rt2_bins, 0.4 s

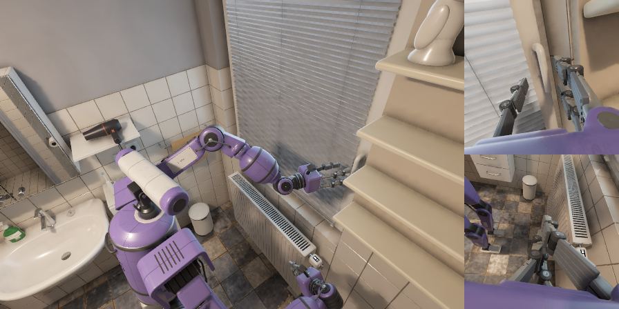R 439 -289 948, 8 76 -64, 99 -11 0, 0. L 727 -222 1354, 94 -34 1, -34 -94 0, 53. Camera 39 -607 2064, 36 68 -64, 83 -54 -11

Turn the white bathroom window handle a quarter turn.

0 128 128 128 128 128 128 254 159 113 121 127 128 128 189
